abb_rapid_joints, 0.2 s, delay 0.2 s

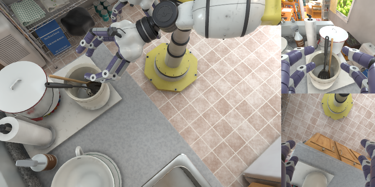R joints 122 32 -84 116 124 -97 -9, 449 -129 228, 0 0 -100, -12 99 0, 202, tips 29 -117 235, 29 116 235, -29 116 235, -29 -116 235. L joints 137 16 -118 104 -112 27 -8, 779 -152 324, 66 -60 -45, -63 -77 10, 85, tips 29 55 235, 29 -55 234, -29 -55 234, -29 55 234. Torso joints 542. Camera 985 199 999, -28 -16 -95, -50 86 0
T_ROB_R: MoveAbsJ [122.0,31.8,-84.4,116.4,124.5,-97.0,-8.6], vmax, fine, tool0;
T_ROB_R: g_MoveTo 201.7;
T_ROB_R: Set_thumb [29.5,-116.6,234.7];
T_ROB_R: Set_index [29.5,116.4,234.7];
T_ROB_R: Set_middle [-29.5,116.4,234.7];
T_ROB_R: Set_ring [-29.5,-116.4,234.7];
T_ROB_L: MoveAbsJ [137.0,16.5,-117.6,104.3,-112.0,26.8,-8.3], vmax, fine, tool0;
T_ROB_L: g_MoveTo 84.7;
T_ROB_L: Set_thumb [29.4,55.3,234.6];
T_ROB_L: Set_index [29.5,-55.1,234.0];
T_ROB_L: Set_middle [-29.5,-55.2,234.0];
T_ROB_L: Set_ring [-29.5,55.2,234.1];
Set_torso [542.0];

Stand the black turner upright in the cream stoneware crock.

Stop;
